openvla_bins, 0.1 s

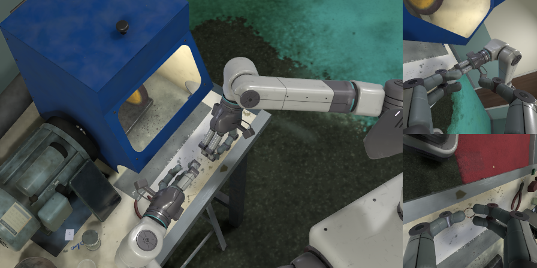R 36 55 1702, -25 81 54, -64 28 -71, 11, tips 0 -16 130, 12 13 131, -12 12 131. L -31 74 1549, 41 -69 60, 54 -35 -77, 27, tips 0 23 130, 12 -21 131, -12 -21 131. Camera 1541, -3 -50 -87

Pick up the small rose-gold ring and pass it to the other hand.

128 128 127 118 116 128 0 128 128 128 128 128 128 128 128 128 133 125 135 128 135 127 54 128 128 128 128 128 128 128 128 128
